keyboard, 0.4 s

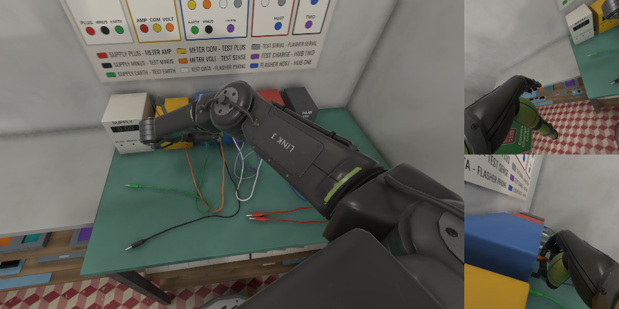R -38 497 523, 44 79 43, 86 -50 3, 0, tips 13 36 106, 19 55 108, 6 46 63, -10 43 55, -22 42 51. L -434 317 36, 1 100 0, 49 0 -87, 96, tips 15 12 123, 21 -106 124, 4 -106 125, -13 -107 122, -28 -104 102. Base. Head -29 50. Camera 575, 0 76 65, 100 0 0

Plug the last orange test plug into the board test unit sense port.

R> f1 w4 i2 q1
